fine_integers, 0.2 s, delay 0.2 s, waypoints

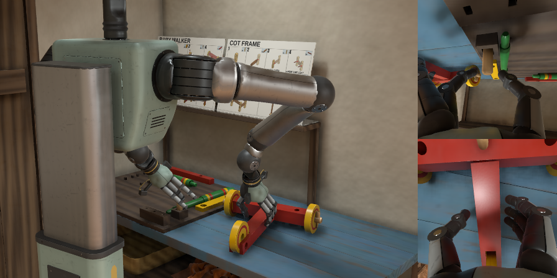R 504 -205 69, 37 3 -93, 7 -100 -1, 64, tips 0 -42 145, 23 40 147, 0 40 147, -23 40 147. L 458 94 101, 57 -28 -77, 45 89 1, 39, tips 0 29 145, 23 -103 129, 0 -27 146, -23 -103 129. Base. Camera -1014 -947 731, 83 51 -23, 53 -85 0
50360,-20468,6865,-30594,-979,-5950,6411,0,-4184,14474,2303,3996,14669,0,3998,14660,-2303,3991,14673,45798,9416,10073,5725,23902,-1922,3853,0,2936,14472,2303,-10261,12888,0,-2687,14632,-2303,-10255,12892,0,0,0

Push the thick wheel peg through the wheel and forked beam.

50770,-20443,5030,-30570,-971,-5955,6345,0,-4140,14471,2303,4026,14667,0,3964,14657,-2303,4009,14674,46100,9294,9509,5737,23875,-1905,3774,0,2907,14476,2303,-10260,12907,0,-2708,14632,-2303,-10222,12846,8,19,6
